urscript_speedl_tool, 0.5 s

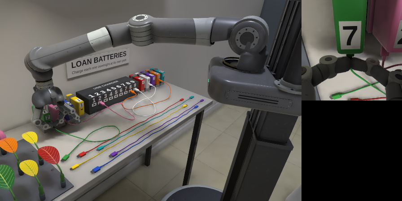R -360 558 801, 6 100 -1, 69 -4 72, 0, tips 0 -12 160, 30 95 177, 0 7 162, -30 94 176. Base. Camera 608, 4 46 89, 100 -8 0

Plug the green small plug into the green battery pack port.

speedl(in_tool([-0.004, 0.000, -0.020, 0.00, 0.00, 0.01]), a=5)
rq_move(214)
set_thumb([0.000, -0.076, 0.035])
set_index([0.000, 0.048, -0.030])
set_middle([0.000, 0.109, 0.062])
set_ring([0.000, 0.056, -0.033])
set_base([0.000, 0.000, 0.002])
